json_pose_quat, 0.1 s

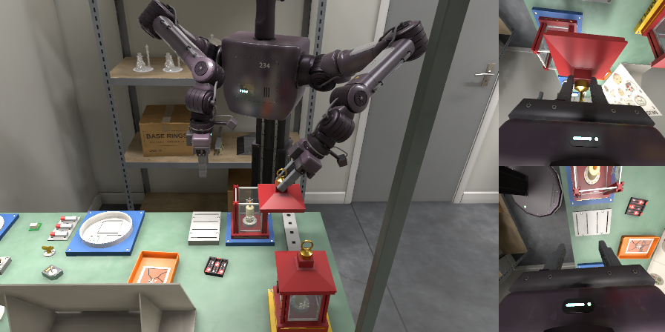R 494 -24 1112, 1 0 -100, 92 39 0, 64. L 523 227 1137, 23 -56 -80, 92 39 0, 31. Base. Camera 1329 441 1676, -80 -31 -51, -37 93 2
{"right": {"position": [0.494, -0.024, 1.112], "rotation": [0.003, 0.550, 0.835, 0.000], "gripper": 0.064}, "left": {"position": [0.523, 0.227, 1.137], "rotation": [0.264, 0.524, 0.790, -0.176], "gripper": 0.031}, "base": [0.000, 0.000, 0.000]}

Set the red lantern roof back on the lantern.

{"right": {"position": [0.513, -0.070, 1.115], "gripper": 0.104}, "left": {"position": [0.502, 0.181, 1.136], "rotation": [0.264, 0.524, 0.790, -0.178], "gripper": 0.000}}
